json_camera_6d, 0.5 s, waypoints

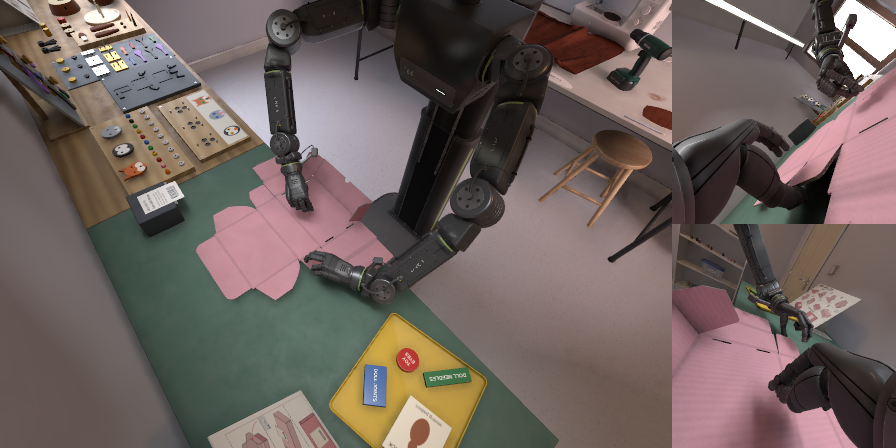R -85 -47 1001, 21 68 70, 14 69 -71, 0, tips 14 42 100, 23 41 105, 4 36 100, -8 34 51, -18 33 46. L -54 113 903, -69 15 70, 62 63 47, 49, tips 13 -9 105, 20 -70 106, 5 -70 105, -8 -34 56, -18 -33 50. Base. Camera 1629, 4 -56 -83
{"right": {"position": [-0.085, -0.047, 1.001], "rotation": [0.968, -0.246, -0.044, 0.143, 0.690, -0.710], "gripper": 0.000, "thumb": [0.014, 0.042, 0.100], "index": [0.023, 0.041, 0.105], "middle": [0.004, 0.036, 0.100], "ring": [-0.008, 0.034, 0.051], "little": [-0.018, 0.033, 0.046]}, "left": {"position": [-0.054, 0.113, 0.903], "rotation": [0.370, -0.763, 0.530, 0.618, 0.628, 0.473], "gripper": 0.049, "thumb": [0.013, -0.009, 0.105], "index": [0.020, -0.070, 0.106], "middle": [0.005, -0.070, 0.105], "ring": [-0.008, -0.034, 0.056], "little": [-0.018, -0.033, 0.050]}, "base": [0.000, 0.000, 0.000]}

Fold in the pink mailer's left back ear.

{"right": {"position": [-0.077, -0.006, 1.016], "rotation": [0.958, -0.284, -0.034, 0.184, 0.705, -0.685], "gripper": 0.000, "thumb": [0.009, 0.037, 0.101], "index": [0.025, 0.043, 0.105], "middle": [0.005, 0.041, 0.103], "ring": [-0.008, 0.034, 0.051], "little": [-0.018, 0.034, 0.046]}, "left": {"position": [-0.054, 0.113, 0.903], "rotation": [0.370, -0.763, 0.530, 0.618, 0.628, 0.473], "gripper": 0.048, "thumb": [0.013, -0.009, 0.105], "index": [0.020, -0.070, 0.106], "middle": [0.005, -0.070, 0.105], "ring": [-0.008, -0.034, 0.056], "little": [-0.017, -0.032, 0.050]}, "base": [0.000, 0.000, 0.000]}
